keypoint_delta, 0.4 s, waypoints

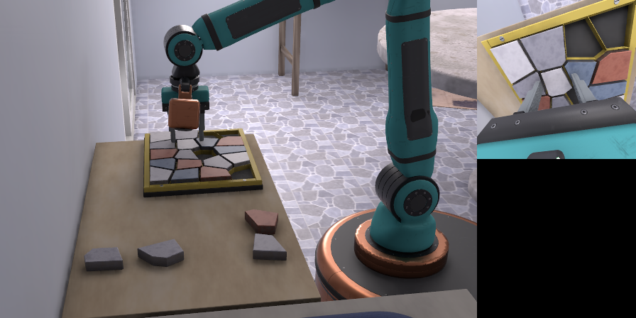R -129 574 1408, 0 100 0, 100 0 10, 57. Camera 1423, 0 41 91, 100 1 0

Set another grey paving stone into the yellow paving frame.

R461485349477500490523500508
